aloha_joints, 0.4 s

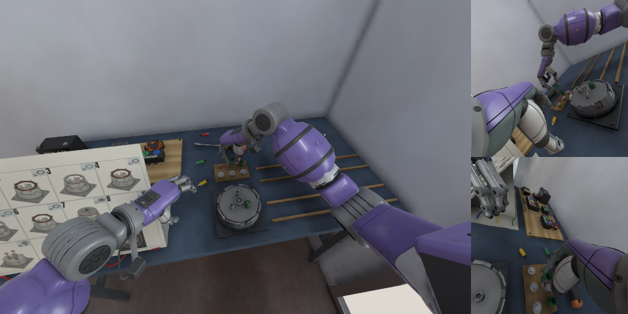R joints 50 26 -26 100 48 -80 -14, 516 -107 98, 0 0 -100, 69 72 0, 12, tips 15 33 124, 24 59 125, 6 60 125, -10 42 57. L joints 16 36 -23 136 33 -53 2, 383 59 113, 28 -26 -92, -67 63 -39, 70, tips 15 -4 125, 21 -89 125, 4 -89 125, -12 -90 122. Torso joints 489. Base. Camera 132 -20 540, 65 -17 -74, -25 -97 0
[0.285, 0.633, -0.405, 2.371, 0.584, -0.933, 0.033, 0.73, 0.015, -0.004, 0.125, 0.021, -0.089, 0.125, 0.004, -0.089, 0.125, -0.012, -0.090, 0.122, 0.869, 0.449, -0.459, 1.746, 0.831, -1.394, -0.237, 0.12, 0.015, 0.033, 0.124, 0.024, 0.059, 0.125, 0.006, 0.060, 0.125, -0.010, 0.042, 0.057, 0.489, 0.000, 0.000, 0.000]

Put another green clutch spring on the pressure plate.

[0.286, 0.633, -0.405, 2.373, 0.583, -0.935, 0.034, 0.73, 0.015, -0.005, 0.125, 0.021, -0.090, 0.125, 0.004, -0.090, 0.125, -0.012, -0.090, 0.122, 0.712, 0.538, -0.430, 2.038, 0.887, -1.455, -0.207, 0.00, 0.016, 0.042, 0.122, 0.023, 0.055, 0.124, 0.006, 0.056, 0.123, -0.010, 0.042, 0.057, 0.488, 0.000, 0.000, 0.000]
